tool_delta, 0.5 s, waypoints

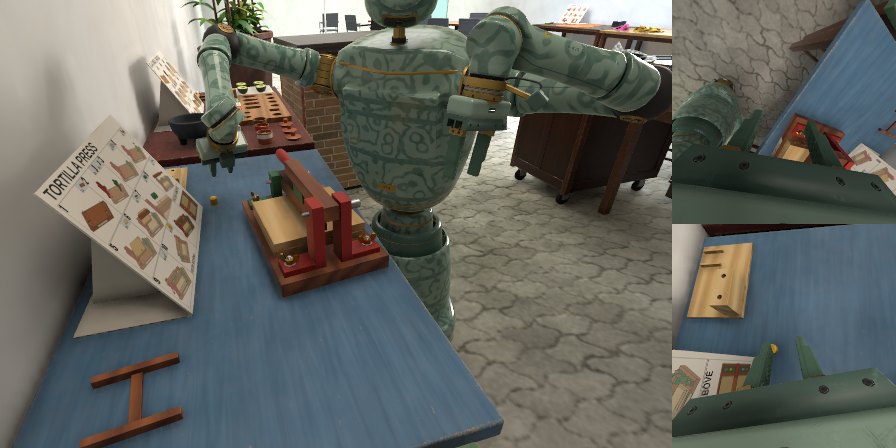R -311 383 941, -30 79 53, 86 -1 50, 33. L 214 270 631, -16 98 -12, -79 -20 -58, 60. Base. Camera 483, -2 51 86, 100 3 0

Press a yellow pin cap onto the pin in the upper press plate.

R471467526501544500500 L500500500500500500500 B500500500
